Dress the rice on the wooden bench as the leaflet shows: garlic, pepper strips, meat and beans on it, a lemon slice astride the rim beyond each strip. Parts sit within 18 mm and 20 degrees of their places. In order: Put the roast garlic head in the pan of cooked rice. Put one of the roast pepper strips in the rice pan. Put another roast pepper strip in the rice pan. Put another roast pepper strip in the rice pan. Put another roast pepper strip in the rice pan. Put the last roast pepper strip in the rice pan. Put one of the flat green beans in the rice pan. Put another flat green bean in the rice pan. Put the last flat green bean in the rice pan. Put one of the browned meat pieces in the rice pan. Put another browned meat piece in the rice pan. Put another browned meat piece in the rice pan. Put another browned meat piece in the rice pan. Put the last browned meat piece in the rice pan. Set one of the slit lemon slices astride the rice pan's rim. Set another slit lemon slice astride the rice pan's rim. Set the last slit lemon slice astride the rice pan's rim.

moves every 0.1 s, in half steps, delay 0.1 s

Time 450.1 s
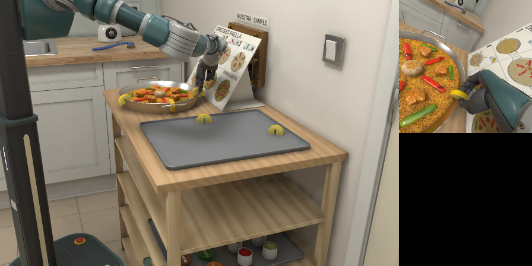C522 R505611650485599501492498600014t515533624i524562625m507562625r490542557l478542552e487547551

Rt500489500m500507500r500500504l501497503
Rt501491500r500499503l501498504
Rt501495500i500501500r501498504l500500502
Rr500498503l500500502
Rt500499500r500499503
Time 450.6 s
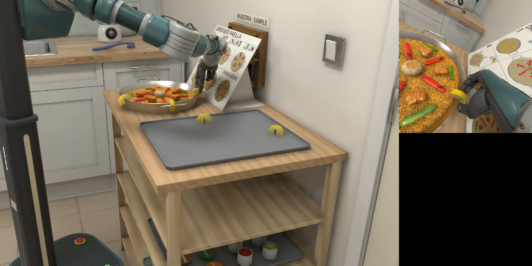C522 R505611650485599501492498600033t515521624i524569625m507569625r490540562l478540556e487547551

Rt500501500l500500502
Rr500501502
Rt500503500l501500502
R498496502t500503500
R500482500t500503500
R503462496t500502500i500499500m500498500e507480493
R512448473501506496500t500502500e507466467
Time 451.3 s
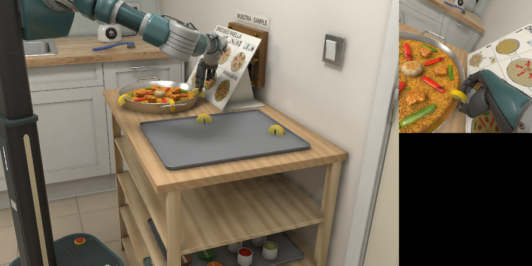C522 R505608650485599501492498600029t515525624i524568625m507569625r490540566l479539559e488546551

R519450446499510494500t500506499i499496499m499496499r500501498l500500498
R528468415497514492500t500501500i500499500m500499500r500500501l500500501
R530490397497516492500r500500501
R537504392497518490500
R543506395497518490500m500501500
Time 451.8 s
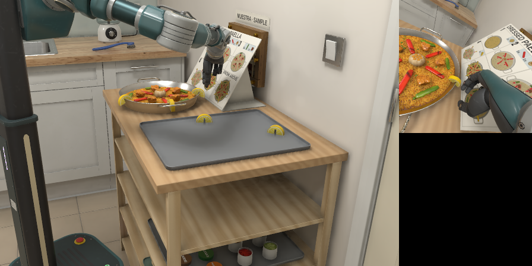C522 R512602632491600501502500600025t515527624i524567625m507567625r490540566l479539560e487538537

R548506400497518490500
R554506400497518492500
R560506403495518491500
R565506406495518489500
R570506413497518490500
